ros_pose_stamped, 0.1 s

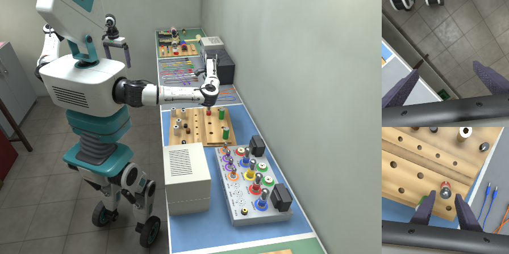R 510 -412 137, 0 0 -100, 79 62 0, 45. L 479 177 283, 0 0 -100, 0 100 0, 128. Base. Camera -626 -763 916, 71 29 -64, 38 -93 -1
right_pose: {position: {x: 0.5105, y: -0.4119, z: 0.1366}, orientation: {x: 0.437, y: 0.900, z: 0.002, w: 0.001}}
right_gripper: {position: 0.0455}
left_pose: {position: {x: 0.4794, y: 0.1766, z: 0.2828}, orientation: {x: 0.000, y: 1.000, z: 0.000, w: 0.001}}
left_gripper: {position: 0.1280}
base: {forward: 0.0000, left: 0.0000, turn_left: 0.000}

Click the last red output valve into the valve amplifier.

right_pose: {position: {x: 0.5104, y: -0.4120, z: 0.1370}, orientation: {x: 0.433, y: 0.902, z: 0.001, w: 0.000}}
left_pose: {position: {x: 0.4794, y: 0.1768, z: 0.2827}, orientation: {x: 0.000, y: 1.000, z: 0.000, w: 0.000}}
